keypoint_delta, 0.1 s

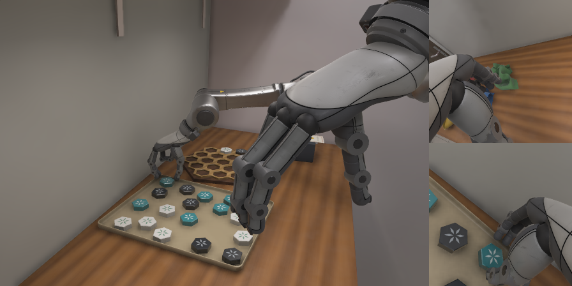R -123 474 960, 0 100 0, -97 0 24, 45, tips 14 20 134, 26 81 136, 7 81 135, -11 44 71. L 92 163 293, 0 100 0, 95 0 32, 104, tips 9 10 133, 25 -112 135, 6 -113 135, -11 -113 131. Base. Camera 514, 2 36 93, 100 -4 0

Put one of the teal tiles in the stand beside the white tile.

R501511501495500500504500498t500500500m500500500r500500500 L500500500500500500500500500 B500500500
